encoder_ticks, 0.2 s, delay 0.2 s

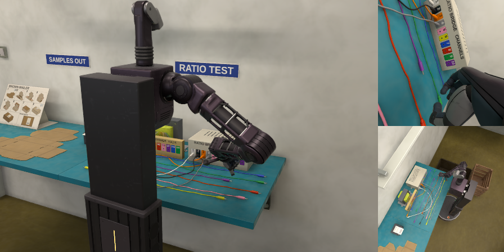R joints -4 61 -47 129 -15 -64 46, 342 -246 91, 20 -41 -89, 93 37 4, 9, tips 15 24 91, 14 55 91, 6 37 62, -8 34 55, -18 33 50. Torso joints 792. Base. Camera -935 -717 724, 84 46 -30, 48 -88 0
2001,2744,1509,3519,1882,1319,2566,9,15,24,91,14,55,91,6,37,62,-8,34,55,-18,33,50,792,0,0,2048

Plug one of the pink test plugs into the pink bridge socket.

1928,2700,1506,3443,1780,1211,2682,10,15,23,91,14,56,91,6,37,61,-8,34,55,-19,33,51,792,0,0,2048
